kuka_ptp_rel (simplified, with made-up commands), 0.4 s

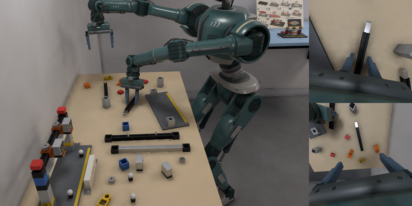R joints 102 42 -92 65 -84 100 -54, 567 -321 259, -1 1 -100, 98 -22 -1, 110. L joints 88 -15 -118 58 -90 74 125, 491 -81 25, 17 20 -97, 76 -65 1, 38. Torso joints 350. Base. Camera 863 1089 734, -34 -79 -51, -92 40 -1

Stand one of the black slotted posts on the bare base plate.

L: PTP_REL {A1 -0.71, A2 -0.07, A3 -0.39, A4 -0.60, A5 -0.31, A6 -0.48, A7 -0.21}
